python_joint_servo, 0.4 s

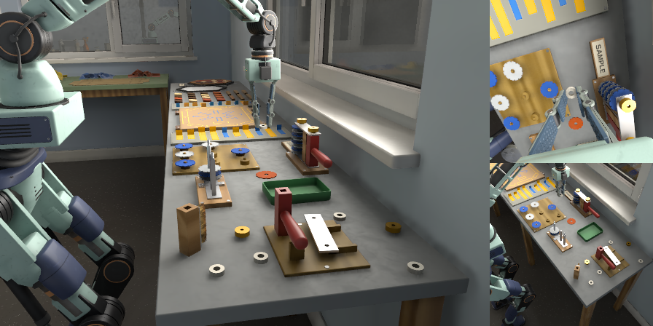R joints -3 53 24 75 -24 56 -59, 612 179 108, 1 0 -100, 100 0 1, 23. Torso joints 336. Base. Camera 366 -1000 384, 15 93 -33, 99 -16 -1
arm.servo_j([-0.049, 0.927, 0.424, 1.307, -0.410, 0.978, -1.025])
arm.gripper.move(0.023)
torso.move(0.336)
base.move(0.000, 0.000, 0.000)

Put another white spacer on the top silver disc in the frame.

arm.servo_j([0.110, 0.702, 0.456, 1.626, -0.372, 0.896, -1.086])
arm.gripper.move(0.018)
